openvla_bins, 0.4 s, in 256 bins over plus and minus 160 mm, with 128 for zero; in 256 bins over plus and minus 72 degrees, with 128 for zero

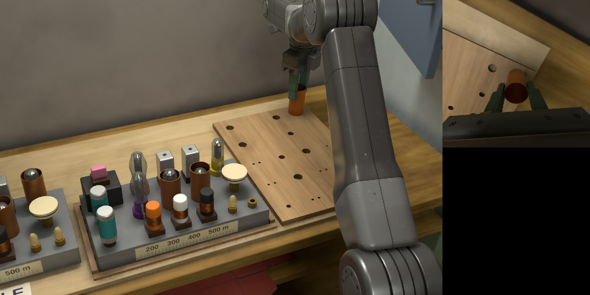R 192 -141 1367, -1 81 59, 61 -46 64, 38. Base. Camera 1575, 1 -81 -59

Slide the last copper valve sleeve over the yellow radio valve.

127 123 122 128 128 128 66 128 128 128
